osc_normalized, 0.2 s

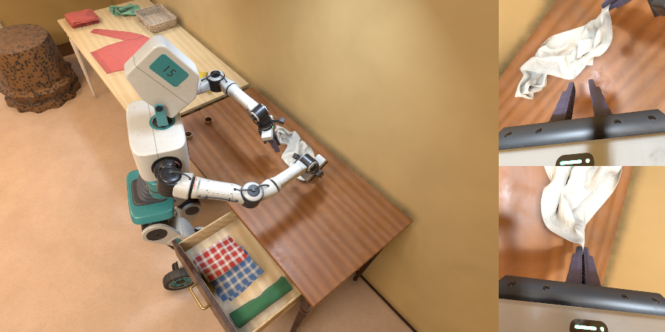R 758 -183 855, 53 25 -81, 76 28 59, 2. L 587 -12 929, 40 -4 -92, -37 -92 -12, 30. Base. Camera 79 -1025 2118, 22 60 -77, 95 -30 3

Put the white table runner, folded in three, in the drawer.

[0.000, 0.000, 0.000, 0.000, 0.000, 0.000, 0.92, 0.092, -0.088, -0.113, -0.048, 0.028, 0.103, 0.53, 0.000, 0.000, 0.000]
